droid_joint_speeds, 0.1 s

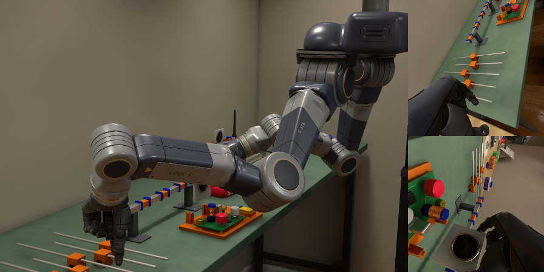R joints 32 24 -88 110 -6 -52 -35, 454 67 131, 82 -6 -56, 7 100 0, 50, tips 16 2 124, 15 90 126, 6 45 63, -10 43 56, -22 42 50. L joints 84 61 -36 50 69 -107 -92, 332 611 136, 0 0 -100, -71 71 1, 23, tips 16 -20 125, 16 -74 126, 6 -43 74, -10 -41 66, -21 -39 59. Torso joints 623. Base. Camera -262 1385 533, 47 -86 -19, -88 -48 1

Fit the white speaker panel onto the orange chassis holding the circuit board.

[-0.05, -0.05, 0.00, -0.20, -0.11, 0.18, 0.07, 0.64, 0.000, 0.000, 0.000, 0.000, 0.000, 0.000, 0.000, 0.000, 0.000, 0.000, 0.000, 0.000, 0.000, 0.000, 0.000, 0.00, 0.00, 0.00, 0.01, 0.00, 0.00, 0.01, 0.76, 0.000, 0.000, 0.000, 0.000, 0.000, 0.000, 0.000, 0.000, 0.000, 0.000, 0.000, 0.000, 0.000, 0.000, 0.000, 0.000, 0.000, 0.000, 0.00]
